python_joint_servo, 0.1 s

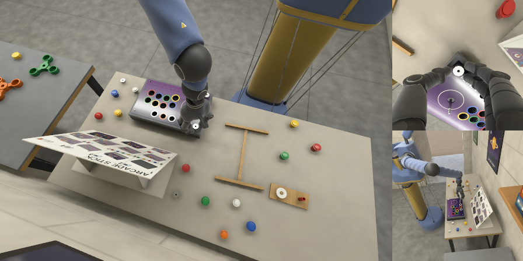R joints 103 45 -131 110 -58 -2 -165, 681 -318 83, -1 0 -100, 72 -70 0, 28, tips 0 -26 176, 15 25 178, -15 25 178. Torso joints 819. Base. Camera 971 -183 765, -36 -17 -92, -40 92 -1
arm.servo_j([1.799, 0.786, -2.283, 1.923, -1.010, -0.030, -2.872])
arm.gripper.move(0.028)
arm.move_thumb(0.000, -0.026, 0.176)
arm.move_index(0.015, 0.025, 0.178)
arm.move_middle(-0.015, 0.025, 0.178)
torso.move(0.819)
base.move(0.000, 0.000, 0.000)

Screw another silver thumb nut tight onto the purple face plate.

arm.servo_j([1.798, 0.785, -2.280, 1.923, -1.012, -0.028, -2.854])
arm.gripper.move(0.018)
arm.move_thumb(0.000, -0.018, 0.176)
arm.move_index(0.015, 0.019, 0.178)
arm.move_middle(-0.015, 0.019, 0.178)
